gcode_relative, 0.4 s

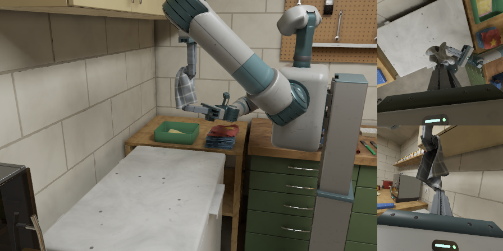R 502 53 329, 55 80 23, 82 -57 0, 2. L 454 100 494, 0 -6 -100, -6 -100 6, 2. Base. Camera -35 1243 665, 38 -87 -30, -91 -40 1

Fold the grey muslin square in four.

T1 G91 G1 X2.9 Y-12.0 Z8.9 A-8.0 B4.9 C2.8 S0.0
T2 G91 G1 X9.2 Y23.6 Z-12.1 A-0.8 B-3.8 C-9.7 S0.0
